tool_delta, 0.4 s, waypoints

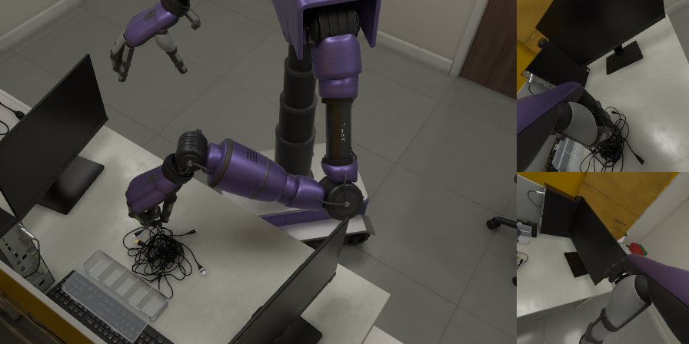R -332 1205 1400, 0 100 0, -98 0 -17, 168, tips 26 -18 216, 37 182 218, 7 183 219, -22 184 213, -49 181 180. L -286 1427 966, 8 99 -9, 100 -8 4, 0, tips 26 -67 218, 41 -88 219, 11 -100 220, -17 -75 98, -39 -73 89. Camera 2286, 1 78 63, 100 -2 0

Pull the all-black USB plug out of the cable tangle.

R500500500500500500500 L498502478499500500499t502487496i499504499m500509496r500500500l501500500
